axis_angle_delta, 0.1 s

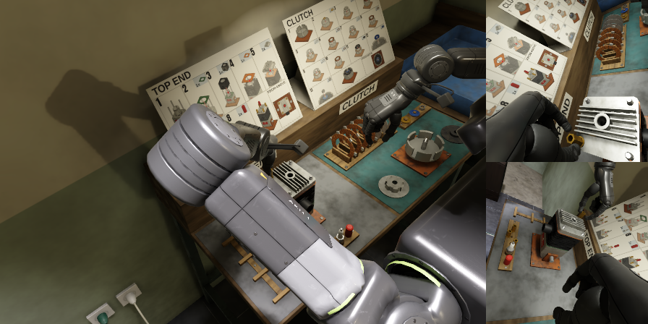R 341 -232 1090, 0 0 -100, 49 87 0, 13, tips 16 27 124, 16 66 126, 6 44 74, -10 40 66, -21 39 59. L 463 39 1083, 0 0 -100, -64 77 0, 10, tips 15 -29 124, 15 -64 125, 6 -43 74, -10 -40 66, -21 -39 60. Base. Camera -42 435 1787, 58 -37 -72, -62 -78 -10

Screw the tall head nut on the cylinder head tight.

right position: 0.0 0.0 0.0; rotation: 0.30 -0.90 -0.33 0.1; gripper: 1.3; thumb: 0.0 -0.1 0.0; index: 0.0 0.0 0.0; middle: 0.0 0.0 0.1; ring: 0.0 0.0 0.0; little: 0.0 0.0 0.0
left position: -0.1 0.1 -0.1; rotation: 0.01 0.01 1.00 7.5; gripper: 0.9; thumb: 0.0 0.0 0.0; index: 0.0 0.0 0.0; middle: 0.0 0.0 0.1; ring: 0.0 0.0 -0.1; little: 0.0 0.0 0.0
base: 0.0 0.0 0.0
